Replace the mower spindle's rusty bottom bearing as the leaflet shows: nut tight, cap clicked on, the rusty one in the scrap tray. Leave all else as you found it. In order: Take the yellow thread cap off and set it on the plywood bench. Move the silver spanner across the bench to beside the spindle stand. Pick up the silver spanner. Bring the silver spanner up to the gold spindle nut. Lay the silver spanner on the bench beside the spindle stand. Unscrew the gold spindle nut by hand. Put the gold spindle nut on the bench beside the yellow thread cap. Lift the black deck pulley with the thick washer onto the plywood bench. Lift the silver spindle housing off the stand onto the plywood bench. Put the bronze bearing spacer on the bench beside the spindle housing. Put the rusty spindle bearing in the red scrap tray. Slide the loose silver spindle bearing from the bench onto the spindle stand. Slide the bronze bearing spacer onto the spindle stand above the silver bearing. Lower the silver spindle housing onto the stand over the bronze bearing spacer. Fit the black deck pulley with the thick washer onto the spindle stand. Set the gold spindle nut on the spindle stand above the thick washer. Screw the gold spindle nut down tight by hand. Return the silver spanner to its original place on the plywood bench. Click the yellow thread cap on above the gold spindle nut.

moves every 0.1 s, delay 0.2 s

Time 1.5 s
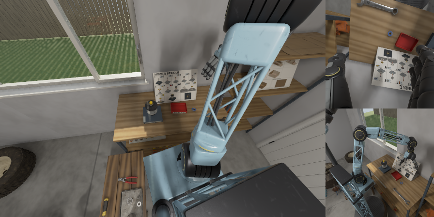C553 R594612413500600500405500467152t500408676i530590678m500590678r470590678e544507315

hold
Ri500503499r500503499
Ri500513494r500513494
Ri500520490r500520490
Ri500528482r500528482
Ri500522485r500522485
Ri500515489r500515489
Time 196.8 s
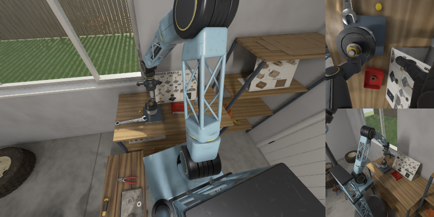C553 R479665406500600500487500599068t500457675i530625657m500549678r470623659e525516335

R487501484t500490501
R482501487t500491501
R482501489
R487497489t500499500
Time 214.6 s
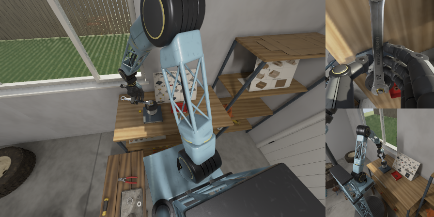C553 R449667397502600506529493596019t500475676i530515677m500517677r470520678e505518332

R504499506
Ri500496498
hold
R503499505
R502499500501496500500
R500499496501491500500
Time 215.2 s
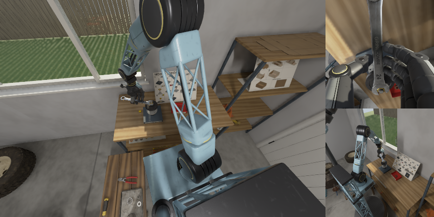C553 R449667398503600506531493595019t500474676i530514676m500516677r470519678e505519332

R495499495500492500500
R490500496t500526489i500492498
R484499498500499500500
R480499499
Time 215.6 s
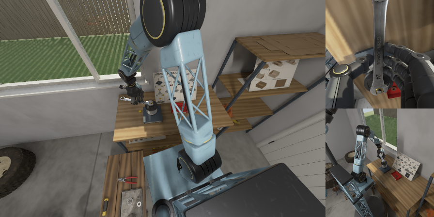C553 R448667396502600507522493597019t500476676i530517677m500518677r470519678e505518331

R475495499
R472491499
R480480499e500499497
R494470500i500489496m500487495
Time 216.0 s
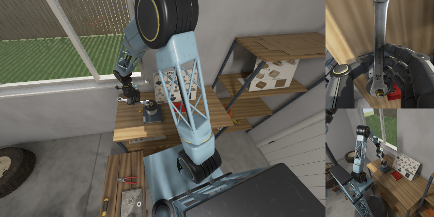C553 R439666395502600507522493597019t500476676i530518678m500519678r470520678e500520332

R515467500
R531472496500499500500
R545485494500498499500
R552495494500497499500
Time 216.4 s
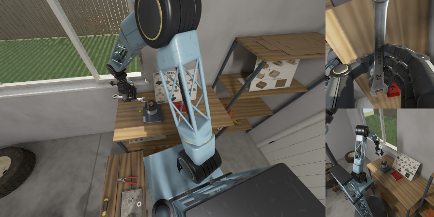C553 R439655395502600507521492597019t500476676i530518678m500519678r470520678e507515326

R555502494
R555503494499498499500
R556503493499498499500
R556503494499497499500
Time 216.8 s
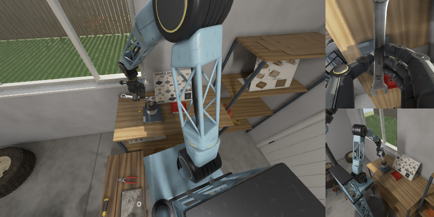C553 R457653393502600508518492598019t500476676i530518678m500519678r470520678e515511320

R556502493
R555502494500498498500
R555503494500498498500
R555504494500497499500
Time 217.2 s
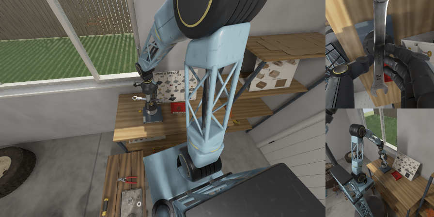C553 R480655390503600507515493599019t500476676i530518678m500519678r470520678e524507313

R555505493500498499500
R555506493500498499500
R554508493500498498500
R555509494500498498500
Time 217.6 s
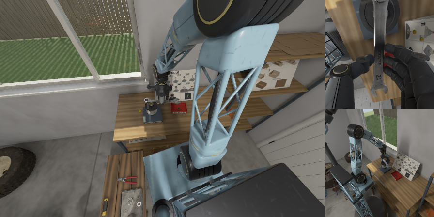C553 R506657387503600508511492599019t500476676i530518678m500519678r470520678e532504306

R554510494499498498500
R554511494500498499500
R553513494500498499500
R554514493500498499500
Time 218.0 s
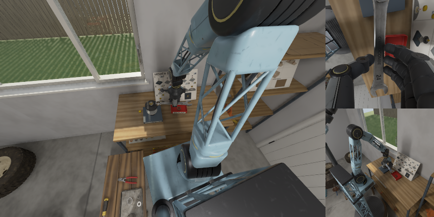C553 R526661385504600507508492599019t500476676i530518678m500519678r470520678e535504306

R553515494500498498500
R552516494500498498500
R551518494500498498500
R552519494500498499500
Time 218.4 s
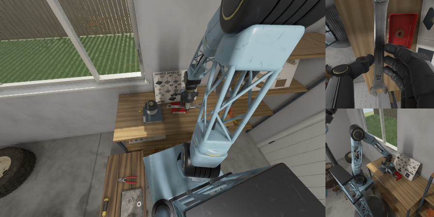C553 R548667382505600508505492600019t500476676i530518678m500519678r470520678e541505309

R552519494500498499500e526508519
R552519494500498499500e529509519
R551519494500498498500e529510518
R551520494500498498500e530512517
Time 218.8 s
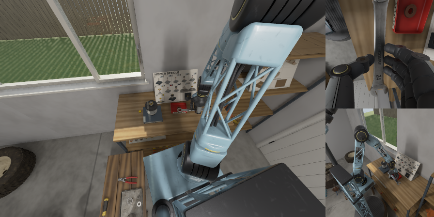C553 R569675380506600508502492600019t500476675i530518678m500519678r470520678e550508316

R551519494500498499500e533513515
R551519494501498499500
R551519494501498499500
R550520494500498498500
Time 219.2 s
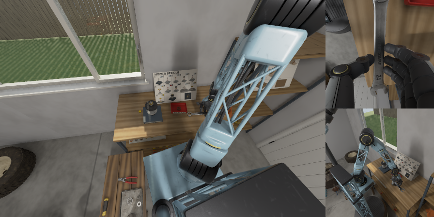C553 R593685377506600508498492600019t500476675i530518678m500519678r470520678e567514324

R544525495500498498500
R534530496
R519531497
R507527499
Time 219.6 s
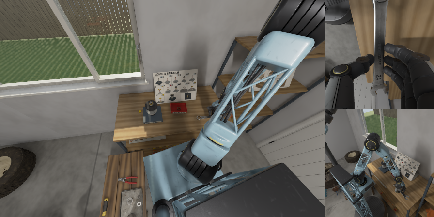C553 R611693375507599508496492600019t500476675i530518678m500519678r470520678e579520328

R499521500
R498514500t500524490m500488496r500486494
R499506500
Ri500488496m500488496r500488496
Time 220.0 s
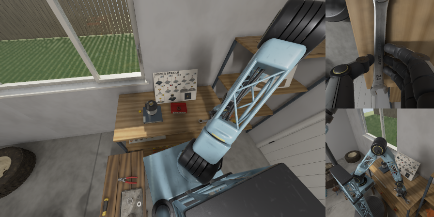C553 R616706374508599508495492600019t500476675i530518678m500519678r470520678e588528337

Ri500492497m500494498
R500501500t500507498i500495499m500492499r500499502
Rt500504500i500498500m500494499r500500502
Rt500500501i500501501m500496499r500502502
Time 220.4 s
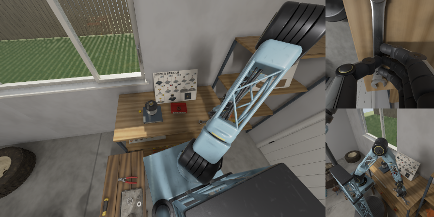C553 R616706374508599508495492600000t500494669i530508674m500512675r470507673e588529338

Rt500497502i500503503m500498500r500504502
Rt500494502i500505503m500499500r500506502
R500502499500499500500t500493503i500507503m500501501r500506502
Rt500486503i500512502m500509501r500511502
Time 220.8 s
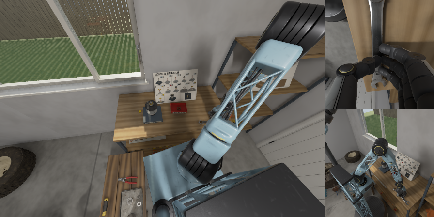C553 R616706375508599508495492600000t500492671i530507674m500512676r470508675e588529338

R500497499t500478505i500518502m500514501r500517502
R499488500t500476504i500518501m500518501r500517501
R499481500t500479503
R500478500t500490501
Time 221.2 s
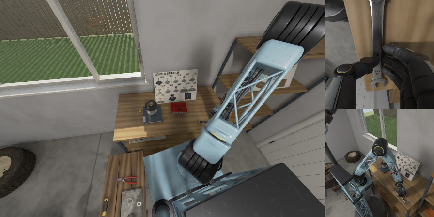C553 R616705374508599508495492600019t500479674i530522678m500521678r470523678e587527336

R500483500t500496500
R500492500
Rt500501500
hold
